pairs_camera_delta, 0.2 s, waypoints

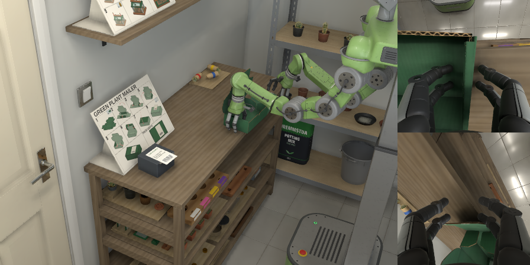R 405 -206 2619, -42 59 69, 36 81 -47, 56, tips 18 -36 146, 18 36 146, -18 36 147, -18 -36 146. L 182 -32 2416, -3 83 56, -54 46 -71, 46, tips 19 34 147, 18 -28 144, -18 -28 145, -18 32 147. Base. Camera 1306, 2 -84 -55

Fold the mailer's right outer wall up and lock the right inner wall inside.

R: position x=-12 y=-17 z=-33 rotation rx=-8.6 ry=+0.0 rz=+4.2 index index_x=+0 index_y=+0 index_z=+0 middle middle_x=+0 middle_y=-1 middle_z=+0 ring ring_x=+0 ring_y=-1 ring_z=+1 | L: position x=+3 y=+16 z=+6 rotation rx=-1.0 ry=+0.2 rz=-0.4 grip=+17 thumb thumb_x=+0 thumb_y=-3 thumb_z=+0 index index_x=+0 index_y=-19 index_z=+4 middle middle_x=+0 middle_y=-16 middle_z=+4 ring ring_x=+0 ring_y=-1 ring_z=+0 | base forward=+0 left=+0 turn_left=+0.0
